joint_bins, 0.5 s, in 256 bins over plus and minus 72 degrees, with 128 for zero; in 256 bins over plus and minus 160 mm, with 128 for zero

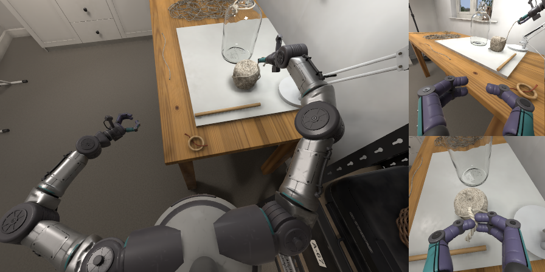R joints 125 34 34 47 -48 -39 92, 550 -345 967, 75 -5 -66, -7 -100 0, 0, tips 0 -7 85, 8 3 85, -8 2 86. L joints 73 65 99 100 -29 -17 19, 444 161 883, 63 -75 -19, -77 -64 0, 21, tips 0 16 84, 8 -15 85, -8 -15 85. Torso joints 192. Camera 44 -12 1413, 47 -9 -88, -19 -98 0

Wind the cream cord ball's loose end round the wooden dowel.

129 127 127 128 127 131 130 0 128 128 128 128 128 128 128 128 128 128 128 128 128 128 128 128 64 128 128 128 128 128 128 128 128 128 128
